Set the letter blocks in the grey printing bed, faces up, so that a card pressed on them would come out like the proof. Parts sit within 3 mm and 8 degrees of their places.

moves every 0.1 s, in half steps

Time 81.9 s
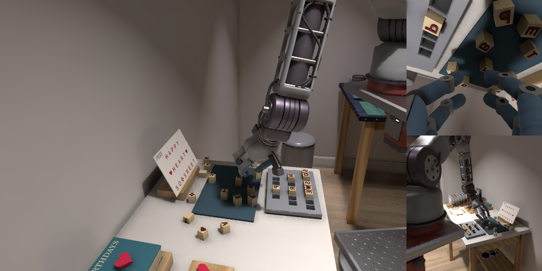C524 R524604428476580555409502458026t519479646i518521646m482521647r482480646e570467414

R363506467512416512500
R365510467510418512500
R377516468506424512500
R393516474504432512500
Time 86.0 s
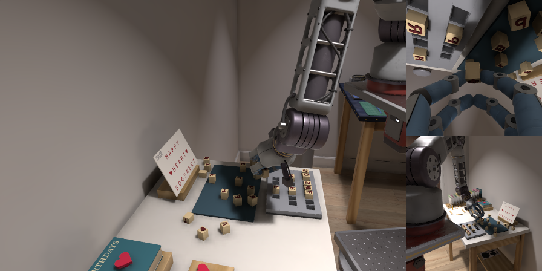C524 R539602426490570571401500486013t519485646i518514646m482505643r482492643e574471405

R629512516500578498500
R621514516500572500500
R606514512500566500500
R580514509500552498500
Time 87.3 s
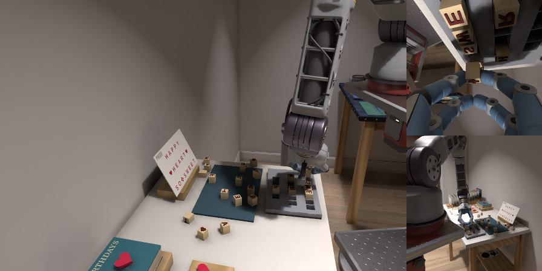C524 R569606429531569565410500544013t519485646i518514646m482505643r482492643e572472406

R502518504502482500500
R504524502502484500500
R502524502
R500522502
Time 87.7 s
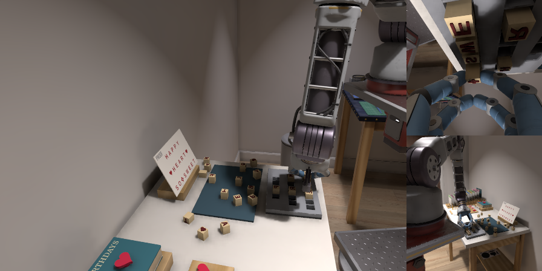C524 R569610429525569568406500535013t519485646i518514646m482505643r482492643e573475403

R500520500
R498516498
R498512498
R500510502
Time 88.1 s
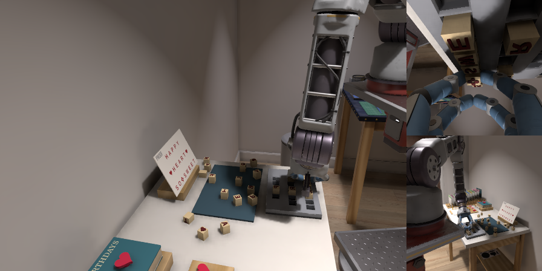C524 R569613429525569568406500535013t519485646i518514646m482505643r482492643e572478402

hold
hold
hold
Rt500507498i500491497r500504499
R500502500t500503499i500496499m500499499r500502499
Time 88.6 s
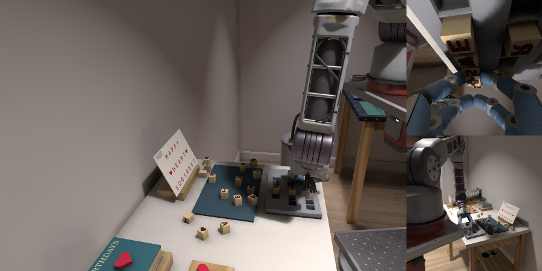C524 R569613429525569568406500535013t519485646i518514646m482505643r482492644e572479402

Rt500499500i500501500m500501500r500499500
hold
R502498502t500499500i500501500m500501500r500499500
R500496502i500501500m500501500r500499500
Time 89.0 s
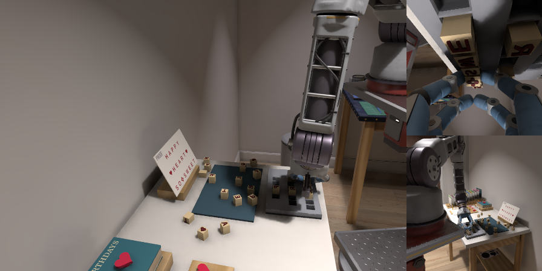C524 R569613429525569568407500535017t519483646i518516646m482506643r482491644e572479402

R500488500t500497500i500502500m500503500r500497500
R500482500t500496500i500504500m500504500r500496500
R500472500t500497500i500503500m500506501r500494501
R496470502i500503500m500510502r500493502
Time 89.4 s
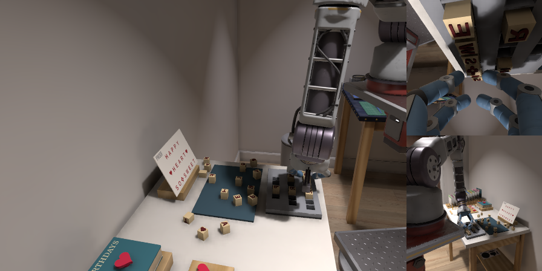C524 R569609429525569568406500535024t519479646i518519646m482511644r482486644e573476403

R484476509498500502500m500509502r500494502
R469486521494498502500m500507502r500495501
R441488538488498504500m500504501r500497501
R418486551482498507500m500503501r500498501
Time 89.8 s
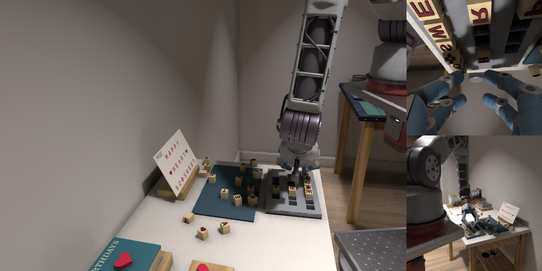C524 R560606435523573564406500535025t519479646i518520646m482519646r482480646e571471409

R400486561478498507500
R392488568476498509500r500499500
R388494570476498509500
R388496570476496509500
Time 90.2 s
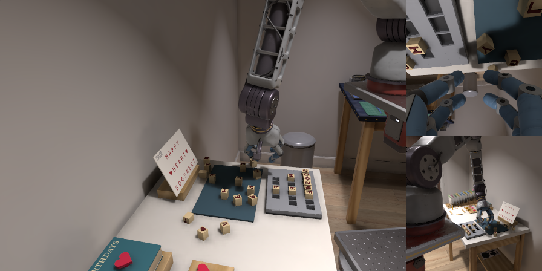C524 R539604448519584551406500534025t518479646i518520646m482521646r482479646e562465428

R388502570476496509500
R388504570476496509500
R388510570476498509500
R390512568476498509500
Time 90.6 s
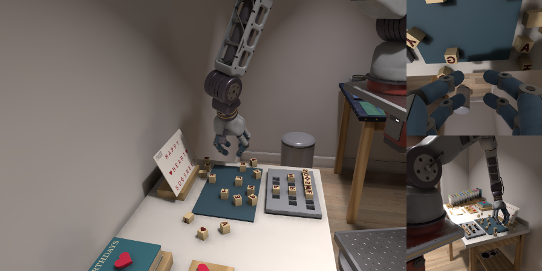C524 R516606462513592536405501532025t519479646i518520646m482521646r482479646e555466446

R398516564478498509500
R410516555480496509500
R431514542484498507500
R453510530490498504500
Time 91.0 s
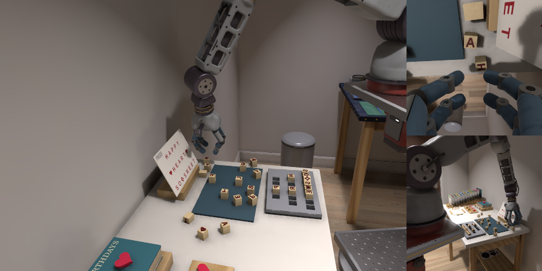C524 R499609472508597524405500531025t519479646i518520646m482521646r482479646e550472460

R476506515
hold
hold
hold
R502512498498500500500
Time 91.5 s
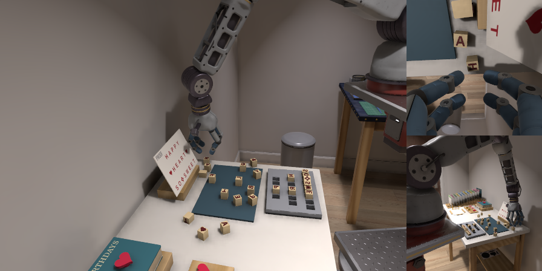C524 R497609473507597523405500530025t518479646i518520646m482521646r482479646e549473462

R502526498
R502534500
R502530500
R500524500
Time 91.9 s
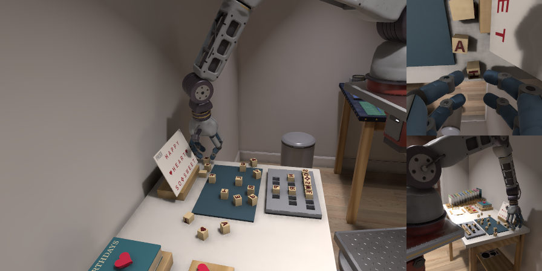C524 R497615473508597523405500530025t518479646i518520646m482521646r482479646e548477462

R500516500
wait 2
R500500500
hold
Rt500501500i500499500m500499500r500501500
R500502500t500504500i500496500m500496500r500504500
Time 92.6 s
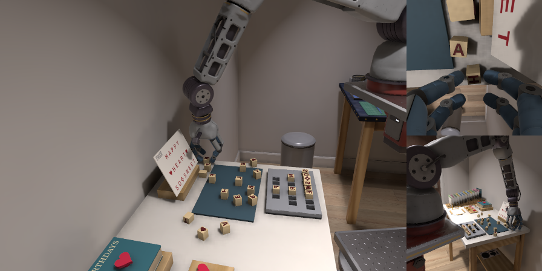C524 R497617473507597523405500530025t519479646i518520646m482521646r482479646e547479462

hold
R500502500500502500500t500504500i500496500m500495500r500504500
Rt500504500i500496500m500495500r500504500
R500498500t500504500i500496500r500504500
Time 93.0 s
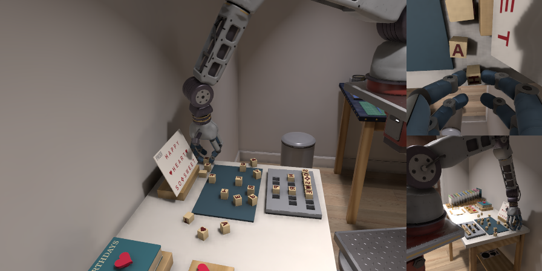C524 R497617473508597522405500531016t519484646i518516646m482515646r482484646e547479462

R500494500t500501500i500498500r500501500
R500482500t500504498i500493497m500495497r500505497
R500470500t500507497i500488495m500490496r500510496
R500456500t500508497i500487495m500490496r500510496
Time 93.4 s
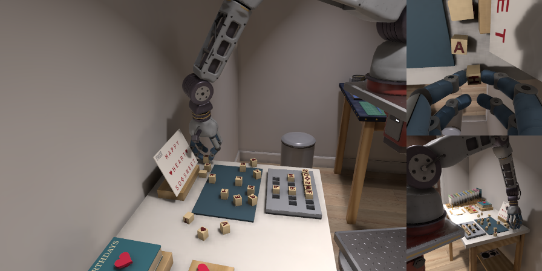C524 R497614473508597522405500531014t519485646i518515646m482509644r482490644e548477462

R502452498t500509496i500487495m500492497r500508497
R516462489
R535476477
R563484458t500509497
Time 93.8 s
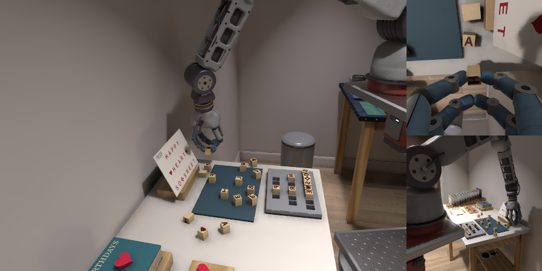C524 R501607471508597522405500531013t519486646i518515646m482506643r482493643e551469460

R586482443500502500500
R606486430
R615490424500504500500
R619498422
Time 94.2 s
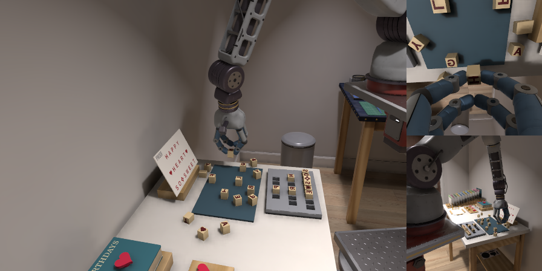C524 R520604457507597523405500532013t519485646i518515646m482506643r482493643e559459451

R617506424
R610514428500502498500
R596516437
R572516453500502498500
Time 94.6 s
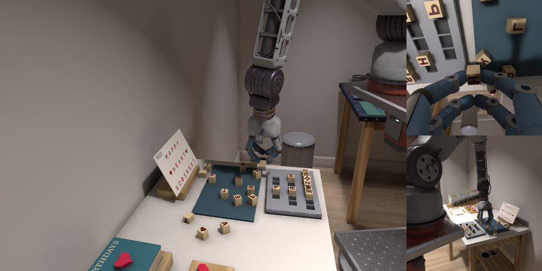C524 R543606443508597523406499533013t519485646i518515646m482506643r482493643e565455438

R549512468
R525508483
hold
hold
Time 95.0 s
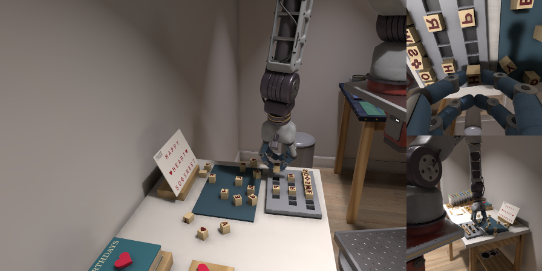C524 R549607438508597523406500534013t519485646i518515646m482506643r482493643e567455433

hold
hold
hold
R498508498498496500500
R498518498498492500500
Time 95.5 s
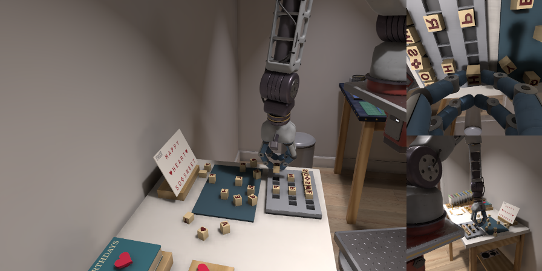C524 R549608438508597522406500533013t519485646i518515646m482506643r482493643e566455433

R498524498
R500524498
R500522500
R500520500
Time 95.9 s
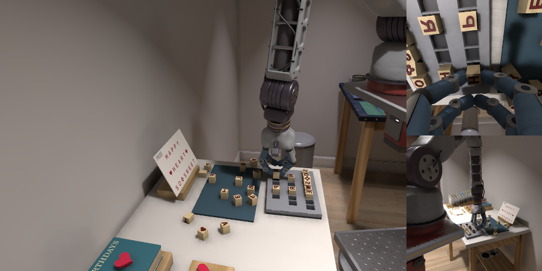C524 R549613438508597522405500531013t519485646i518515646m482506643r482493643e564460432

R500516500
R500514500
hold
hold
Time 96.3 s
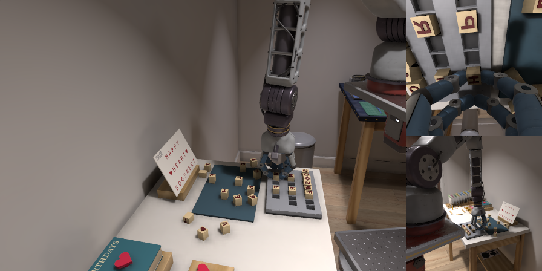C524 R549615438508597522405500531013t518485646i518515646m482506643r482493643e563462432

hold
hold
R500502500t500507498i500491497m500497499r500504499
Rt500502499i500497499m500499500r500501500
Rt500499500i500501500m500501500r500499500
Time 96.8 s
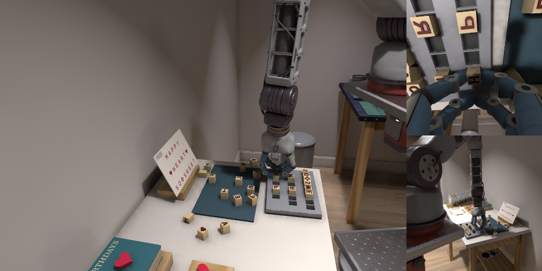C524 R549615438508597522405500531014t518485646i518515646m482506644r482493644e563462432

R500500500
R500498500t500499500m500501500r500499500
R500496500t500499500i500501500m500501500r500499500
R500490500t500497500i500503500m500503500r500497500
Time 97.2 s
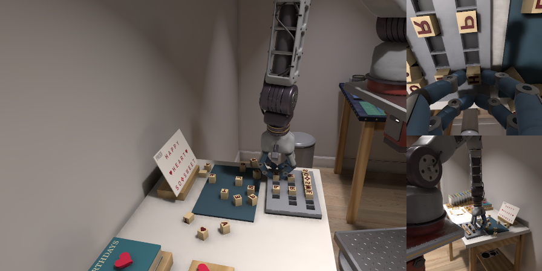C524 R549615438508597522405500531018t518483646i518517646m482508644r482491643e563462432

R500482500
R500472500m500505501r500495501
R498470500500498500500i500500501m500507502r500494502
R486476504504488500500m500507502r500494502
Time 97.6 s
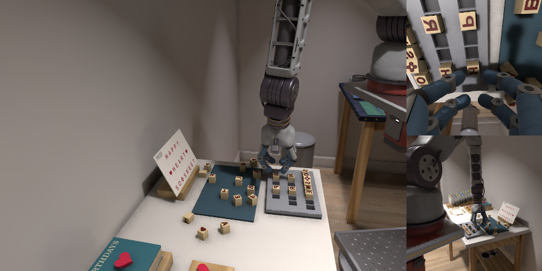C524 R549610438507597522404500530022t518481646i518519647m482514645r482486645e565457433

R468484513510476498500m500506502r500495502
R445484522516456497500
R425482529522440499500i500500499r500498501
R409484533528428501500m500502500
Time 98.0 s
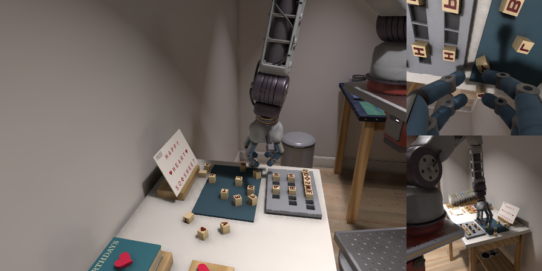C524 R536606443499594535400500496022t518481646i518519647m482518646r482482646e565457433

R403486535530422505500r500499500
R403492535528420509500i500501500m500501500r500499500
R405496533526420513500
R413502533525424517500
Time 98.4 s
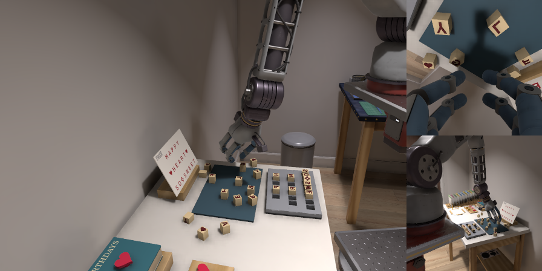C524 R516604451471585544417500444022t518481646i518519646m482519646r482481646e563461433

R421506531521430519500
R427510529517434519500
R431514528515436520500
R439516526511442520500
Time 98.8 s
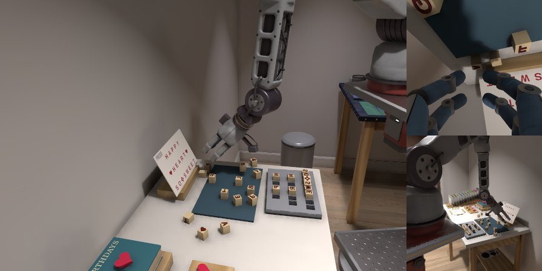C524 R500606457442574534450500413022t518481646i518519646m482519646r482481646e557466440

R455514520507454516500
R470510513504468510500
R488506506502484506500
hold
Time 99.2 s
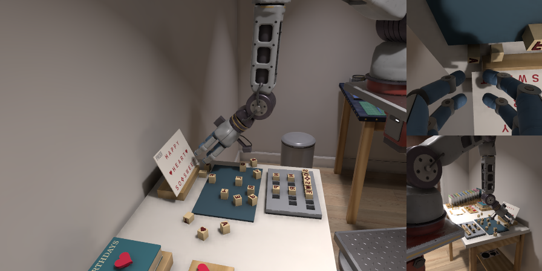C524 R495608459432569524467500406022t518481646i518519646m482519646r482481646e553471447

hold
hold
R500510500500502500500
R498522502500504500500
R498530502
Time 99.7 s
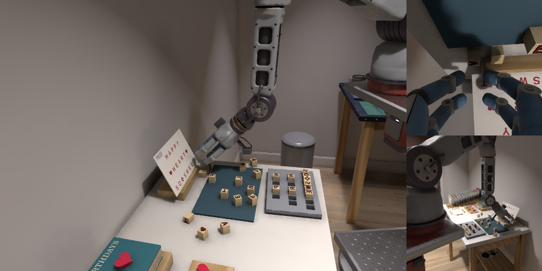C524 R494609459432569525466500406022t518481646i518519646m482519646r482481646e552473446

R500528500
R502522500
R500518500
hold
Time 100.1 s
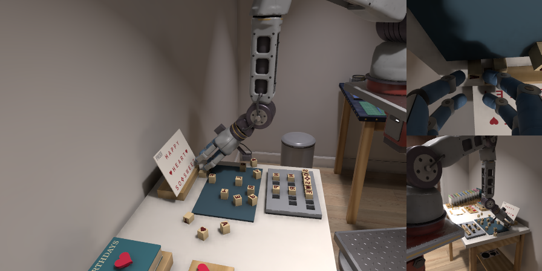C524 R495614459432569525465500406022t518481646i518519646m482519646r482481646e550477446

hold
hold
R500502500t500503500i500497500m500497500r500503500
Rt500505500i500496500m500496500r500505500
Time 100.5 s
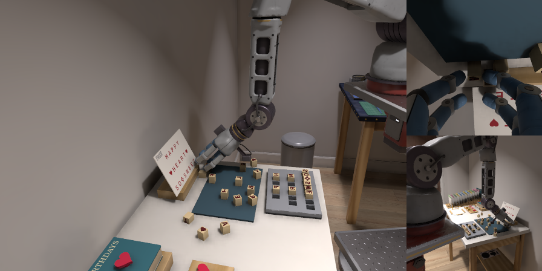C524 R494615459432569525465500406021t518482646i518519646m482519646r482481646e550478446

Ri500496500
Rt500504500i500496500m500496500r500504500
R500498500t500501499i500498499m500499499r500502499
R500494500t500505498i500493497m500494498r500506498
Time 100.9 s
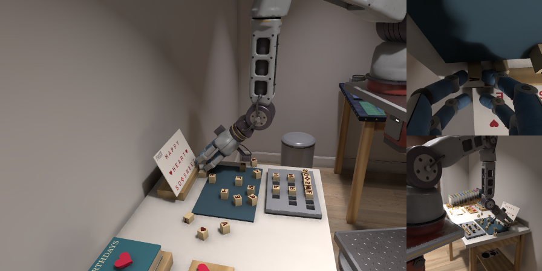C524 R494615459432569525466500406016t518485647i518516647m482514646r482486646e550478446

R500480500t500508497i500488495m500490496r500510496
R500464500t500509496i500487495m500490496r500510495
R500448500t500510496m500492497r500508497
R504446498500502498500i500487495
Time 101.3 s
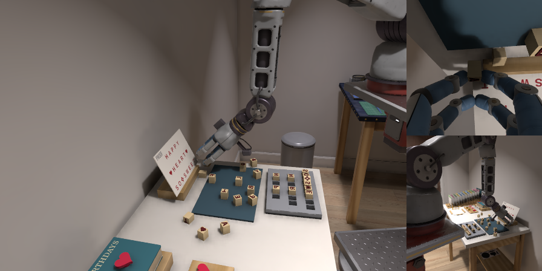C524 R494608459432569525466500406013t518486646i518515646m482507643r482494643e552472446

R516458489500512498500t500509497m500496499
R531476481500526500500
R555488466500544500500
R573488457500560500500
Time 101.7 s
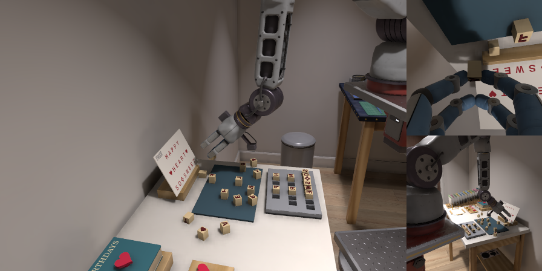C524 R501602456438570536450500413013t518486646i518515646m482507643r482494643e558466439

R584490449500568500500
R586494449500570500500
R590498447500572500500
R596504445500578498500
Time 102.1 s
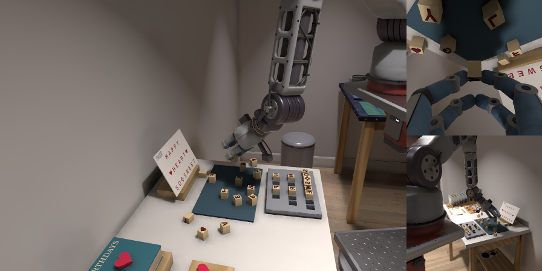C524 R519600447460569560416499446013t518486646i518515646m482507644r482494643e566466421

R600512443500582498500
R600518443500582498500
R592522445500576498500
R573520455500560498500
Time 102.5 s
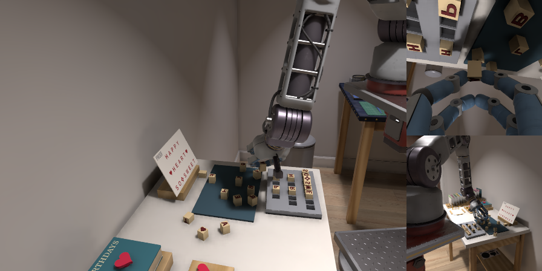C524 R540603435498570572400500497013t518486646i518515646m482507644r482494643e569472411

R551516470500544498500
R528510487500524498500
R508504496500510500500
hold
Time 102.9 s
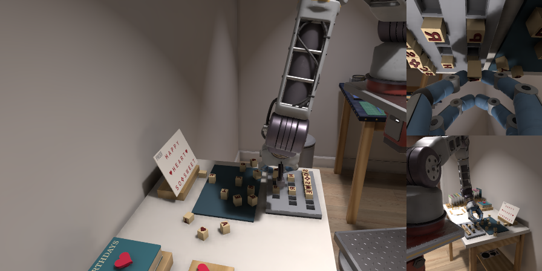C524 R547606431513570571402500517013t518486646i518515646m482507644r482494643e569475409

R500500500
hold
R500508500500502498500
R502516502498506498500
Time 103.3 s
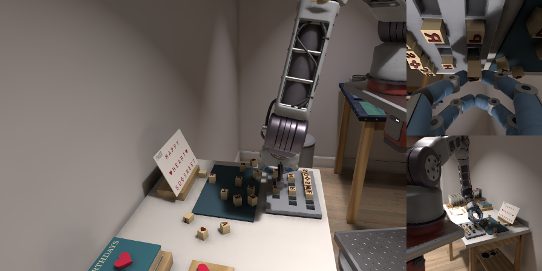C524 R547606431514570570402501519013t518486646i518515646m482507644r482494643e569475409

R502522502
R500522500
R498522498
R500520500
